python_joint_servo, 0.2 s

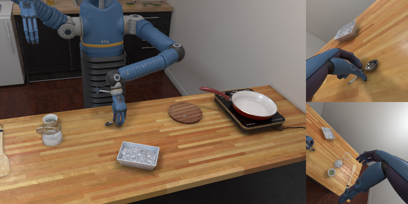R joints -6 131 29 100 -65 63 -150, 659 -433 1363, 0 0 -100, 100 0 0, 116, tips 15 -27 139, 23 111 142, 6 111 142, -11 112 137. L joints 93 17 -93 88 55 -81 90, 822 -84 916, -2 -9 -100, -97 -24 4, 28, tips 15 -20 144, 24 -63 142, 7 -63 142, -9 -31 71. Torso joints 328. Camera 2010 -362 1893, -76 31 -57, 33 94 8
right.servo_j([-0.112, 2.286, 0.505, 1.739, -1.135, 1.092, -2.624])
right.gripper.move(0.116)
right.move_thumb(0.015, -0.027, 0.139)
right.move_index(0.023, 0.111, 0.142)
right.move_middle(0.006, 0.111, 0.142)
right.move_ring(-0.011, 0.112, 0.137)
left.servo_j([1.620, 0.305, -1.615, 1.539, 0.956, -1.411, 1.568])
left.gripper.move(0.028)
left.move_thumb(0.015, -0.020, 0.144)
left.move_index(0.024, -0.063, 0.142)
left.move_middle(0.007, -0.063, 0.142)
left.move_ring(-0.009, -0.031, 0.071)
torso.move(0.328)

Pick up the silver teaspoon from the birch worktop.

left.servo_j([1.617, 0.307, -1.611, 1.533, 0.968, -1.403, 1.551])
left.gripper.move(0.020)
left.move_thumb(0.015, -0.025, 0.144)
left.move_index(0.024, -0.059, 0.142)
left.move_middle(0.007, -0.058, 0.142)
